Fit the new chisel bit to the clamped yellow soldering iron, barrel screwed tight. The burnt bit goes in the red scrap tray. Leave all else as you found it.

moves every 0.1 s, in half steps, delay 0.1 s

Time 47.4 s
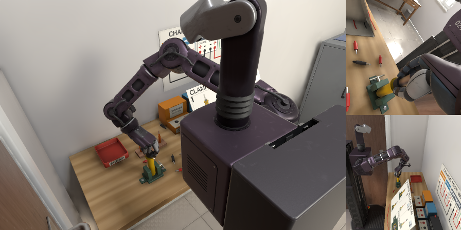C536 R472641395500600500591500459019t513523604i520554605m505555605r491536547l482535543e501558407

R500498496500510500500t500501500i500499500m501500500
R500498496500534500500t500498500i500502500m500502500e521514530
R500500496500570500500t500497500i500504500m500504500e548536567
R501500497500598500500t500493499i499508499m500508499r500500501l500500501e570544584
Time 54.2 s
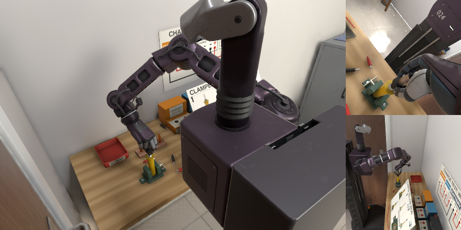C536 R472635394500600500576500435020t513523604i520556606m505555605r491536547l482535543e507557413

hold
hold
R501474497500518500500e517492513
R501450497500538500500e538486528
R502430499500562500500e559472534
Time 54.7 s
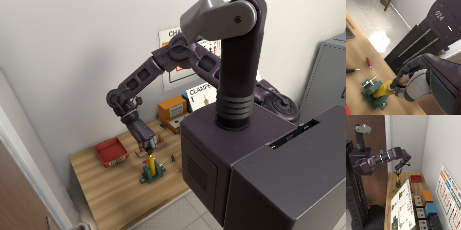C536 R472633394500600500574500432020t513523604i520556606m505555605r491536547l482535543e508556414

R501426497500578500500e564460528
R484434486500586500500
R464450473500588500500e541474513
R448476461500588500500e524496513
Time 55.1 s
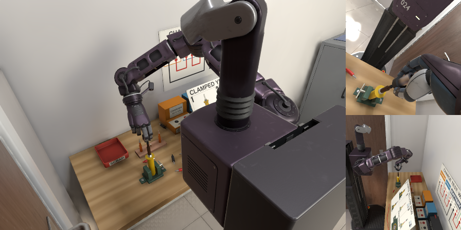C536 R471619393500600500531501405020t513523604i520556606m505555605r491536547l482535543e520549419

R438498456498588501500
R436512453498588501500t503516496m500493498
R436520453500588500500
R442536456500588500500
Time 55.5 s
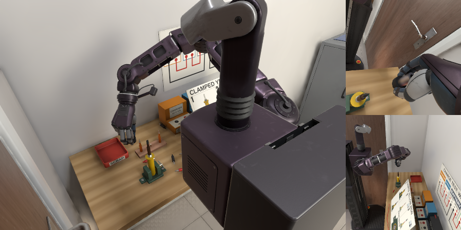C536 R459617386500600500470500405020t513523604i520556606m505555605r491536547l482535543e522546419

R452552464501588502500
R467566473501588502500
R478574483501588502500
R487578490501588502500e439500434
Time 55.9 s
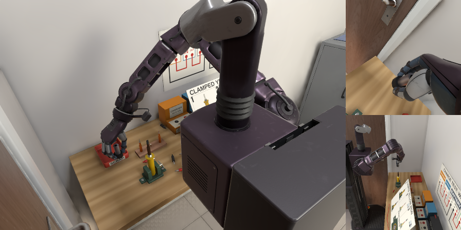C536 R449627378501600500420501440020t514523605i520556606m505554605r491536547l482535543e514539408

R490580492501588502500e437524447
R492584495503590501500e441550468
R494586494503586501500e446578493
R497592495503562498500e458606523
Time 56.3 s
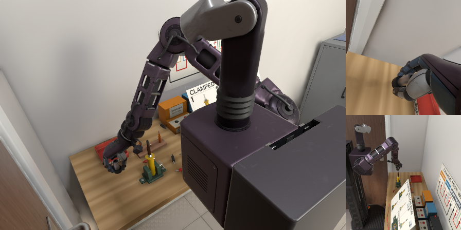C536 R446642377500600498400500499020t514523605i520556606m505554605r491536547l482535543e502544398

R499598494503538498500e471628541
R500596496502518499500e488628545
R501582497e500614538
R501558497e504584526
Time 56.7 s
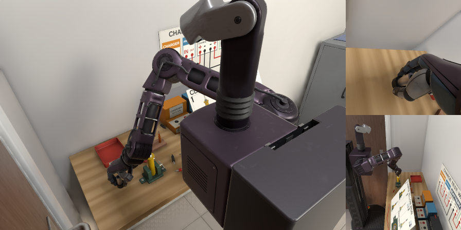C536 R445661376500600499405501531020t514523605i520556606m505554605r491536547l482535543e496567404

R502536496e504554514
R501516497t501516495e505524509
R502506499
hold
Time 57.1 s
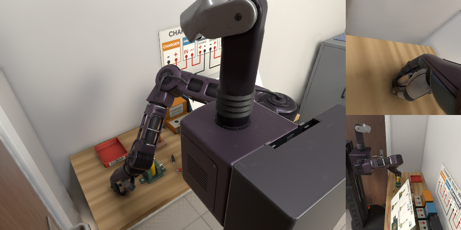C536 R446670376500600500405500531020t514523605i520556605m505554605r491536547l482535543e497579409

hold
hold
R499502498500498500500t500508498i499495499m500497499
R499502498500496500500t500501500i500500501m500499500e504508507
R499500498500498500500t500498500i500502500m500502500e509512511
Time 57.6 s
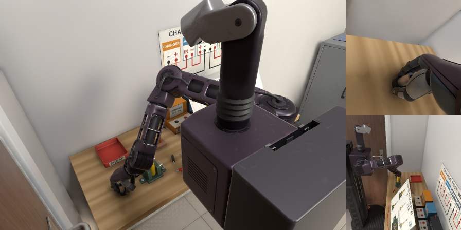C536 R446670376500600500405500530020t514522605i520556606m505554605r491536547l482535543e497579409

R499494498500502500500t500496500i500504500m500504500e511514514
R501476497t500495500i500506499m500507500r500500501l500500501
R502452499m500507500r500497503l501498502e516482518
R502428499t499498500m500504500r500498505l500499504e528480530
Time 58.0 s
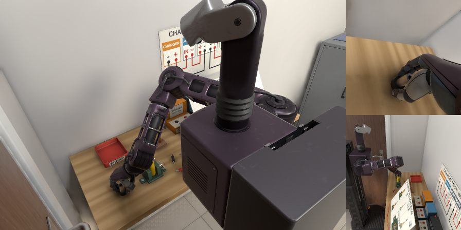C536 R446668376500600500405500531028t513518605i520560606m505558605r491536547l482535543e499580411

R503410501500498500500i500501500r500499503l500499503e539484540
R507400503500496500500r500500502e544488541
R511396507500494500500i500499500r500501503l500500501e550486542
R515398509500494500500l500500501e542466530
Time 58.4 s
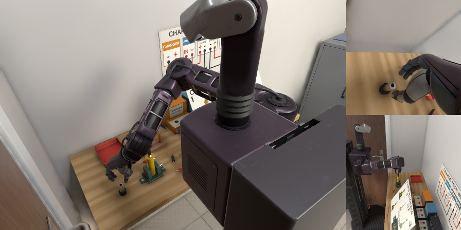C536 R446648377500600500404500529034t513516605i520563605m505562605r492534551l482533547e509576420

R516398511500494500500l500500501
R522402512502494499500r500500502l500500501
R531410521502492499500l501500501
R551434534500494500500l501500501
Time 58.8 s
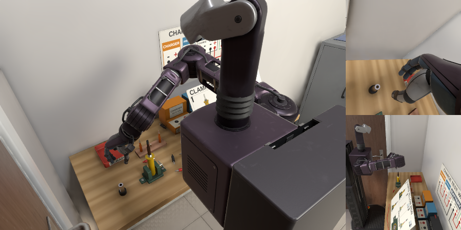C536 R451628379500600500403500525033t513516605i520562605m505562605r492535555l481533548e518564424

R569460547499494498500r500499501l501500501e589468537
R577486553499494498500l500500501e597484539
R574500551l500500501e595498536
R559506539500498500500e577506526
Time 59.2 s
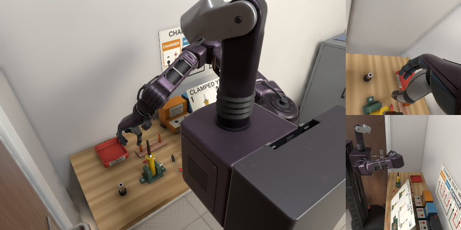C536 R464621389500600500402500521033t513516605i520562605m505562605r492534556l482533549e537560432

R542506526
R520504514
hold
hold
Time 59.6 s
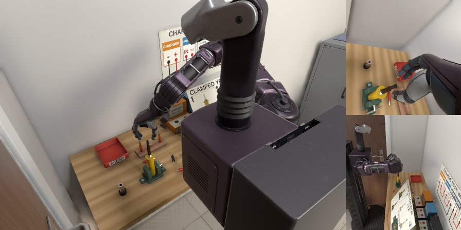C536 R472622394499600500402499520033t513516605i520562605m505562605r492534556l482533550e544561434

hold
hold
R501514497t500506500i500495500m500495500
R501532497
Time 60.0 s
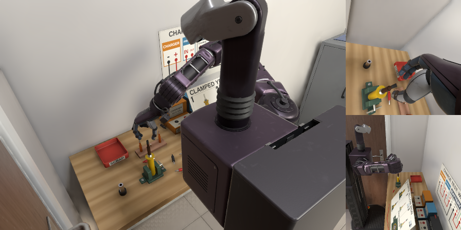C536 R472623394500600500402500520031t513517605i520561605m505561605r492534556l482533550e544562434

R499548498i500495500m500495500
R499552498t500505500i500495500m500495500
R499544498t500505500i500495500m500495500
R500534496i500495500m500495500
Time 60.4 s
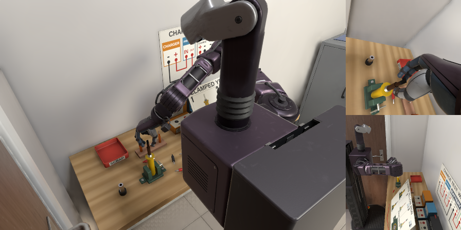C536 R472631394500600500402500520019t513523605i520555605m505555605r492534556l482533550e542568435

R498518497t500505500i500495500m500495500
Rt500505500i500495500m500495500
Rt500505500i500495500m500495500
R501500497i500494500m500495500
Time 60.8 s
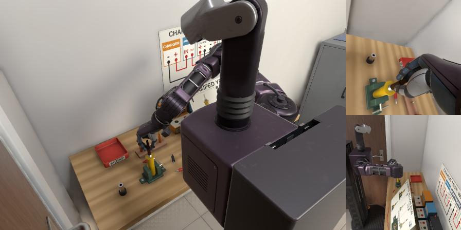C536 R472635394500600500402500520007t513529605i520548606m505549606r492534556l482533550e541572436

Rt500500499i499494500m500499500
Rt500505499i499498499m500498499
R499494498t501510497i499498498m500496498r500500498l500500499
R499484498l500500498
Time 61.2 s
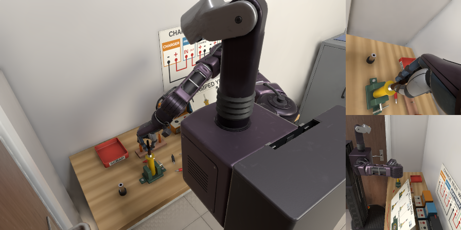C536 R472634394500600500402500520005t513529605i520546606m506548606r492534556l482533549e542572436

R499468498t500507498r500500497e504466495
R497456499l501500498
R487440506502500499500r500500498l501500498
R473434517505502497500r500500498
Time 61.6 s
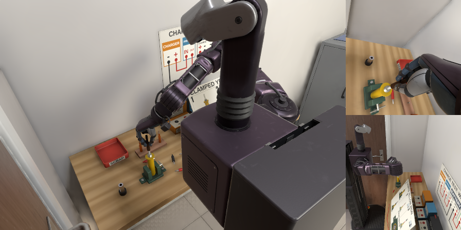C536 R472628394500600500402500520004t513530605i520546605m506548606r492533553l482533547e542566435

R448456537511506495500
R425486553517510494500m499496498r500501498l500501499
R412512563520512495500e433498478
R412526563520512495500t500508497i499497499m499495497l500501499e430508477
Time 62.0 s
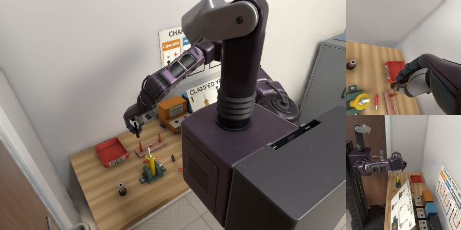C536 R458621405504599510404502526004t513530605i520546605m505548606r492534550l482534545e534559430

R416536561520512495500r500501499l500500499e426520475
R417542560520512495500r500501498l500500499e424530472
R419546559520512495500t499507498e425536469
R419548559523512495500i499496499m500496499
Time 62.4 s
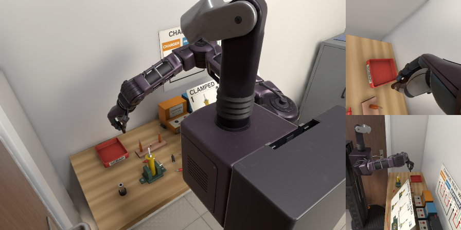C536 R442629419511597522406503535003t513531604i520547605m505547605r492535549l482534544e519564425

R425558553523512495500e428562462
R436572544520510495500e440594467
R454580533518510496500e452604471
R471580522517510497500
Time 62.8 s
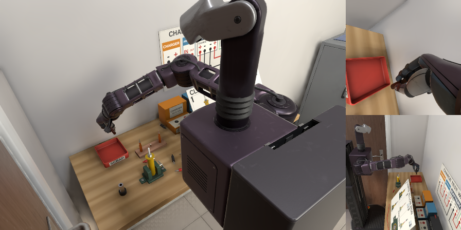C536 R429642429517593533409502542004t513530604i520546605m505547606r492535549l482534544e506580418

R483564510513506499500e484580477
R490548504e493566485
R497528502e500540493
hold
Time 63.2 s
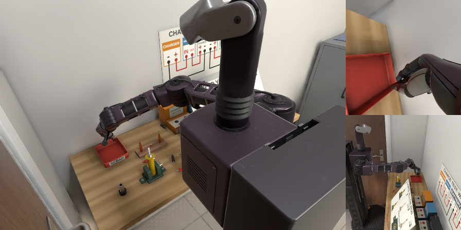C536 R426652431519591538411501545004t513530604i520546605m505547606r492535549l482534544e503591415

hold
hold
R502518496e501520497
R503536493e503540493
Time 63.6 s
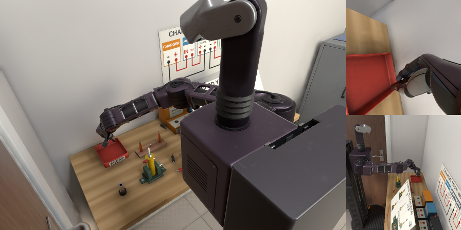C536 R426654431519590538410500545004t513530604i520546605m505547606r492535549l482534544e503594414

R503546493e504550491
R500542496e506550487
R498532492t498507498m500496498
R497522488
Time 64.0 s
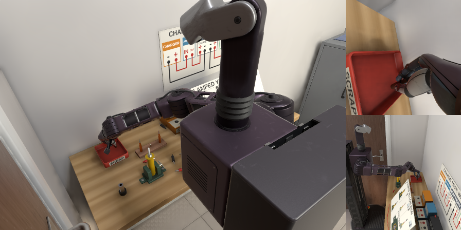C536 R426662430519591538410500545004t513530604i520546605m505547606r492535549l482534544e504603412

R495514484e494516487
R495512484e496522486
R493514485i499498499e495522484
R493516485e495520484
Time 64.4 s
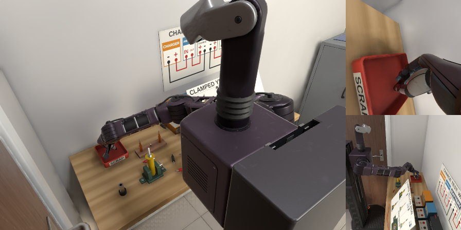C536 R425665427519590538410500544004t511530605i520546605m505548605r492535549l482534544e503607409

Rt500508498i499497499e498512489
hold
R502502499
hold
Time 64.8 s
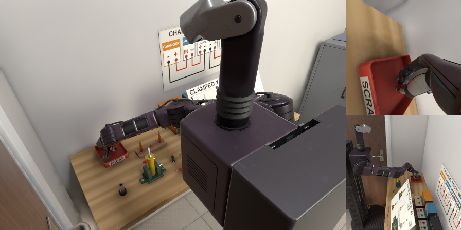C536 R424666426519590538410500545005t511530605i520547606m505548605r492535549l482534544e502609407

hold
R502500499500498500500t501504499i500498499m500498499
R502500499500496500500t500501500i500500499m500500501
R500498500500498500500t500498500i500502500m500502500e503508501
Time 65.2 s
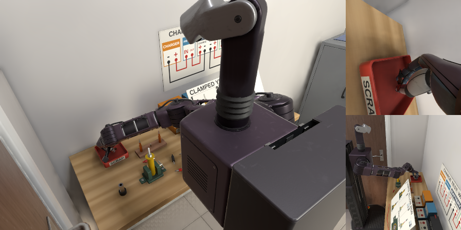C536 R424666426519590539410500543006t512529605i520547606m505548605r492535549l482534544e503609408

R500494500498502501500t499496500i500504500m500505500
R500474500t500490499i501511500m500511500r500500502l500500501
R503452501498504501500t501487499i499514499m500514500r500499504l500498502
R513428502494514506500t501491499i499511499m500509500l501498503
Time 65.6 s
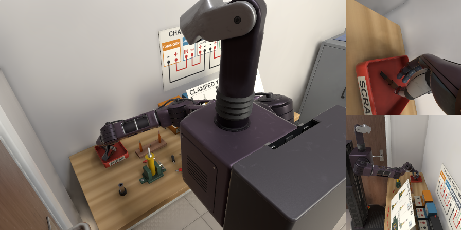C536 R424663426518591538410500544019t511523605i521555606m505555605r492535550l482534545e503609408

R525416506488524512500t501496500i499505500r500500503e519452542
R548416513484532517500r500500502e537438560
R568428519483538518500m501500500l500500502e550428566
R586446522482540516500r500500502e567430567
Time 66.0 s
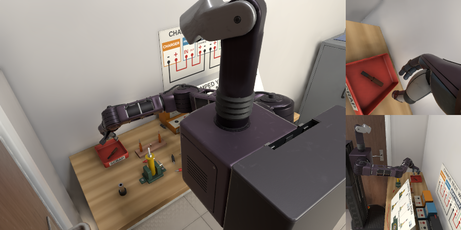C536 R431648428515595527419496559033t512516604i520563605m505562605r492534553l483532547e508600417

R595462524480540517500e573432561
R600478525480540517500l500500501e577438553
R601490527480540517500r500499501e583438547
R603498526480538517500
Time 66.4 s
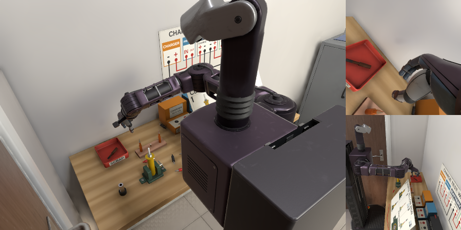C536 R450641432508599511439496579033t512517605i520562605m506562605r492534555l482532549e522587429

R602502524482534516500l500501501
R598514522488524507500
R587524519494510501500
R565528514
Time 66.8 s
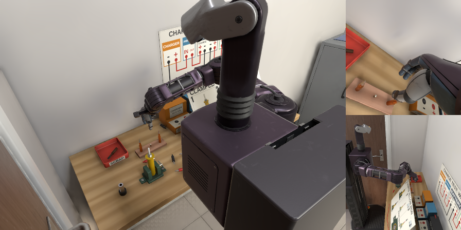C536 R470642437500600500456500590033t512517605i520562605m506562605r492533556l482533550e542584436

R542526507
R520518502
hold
hold
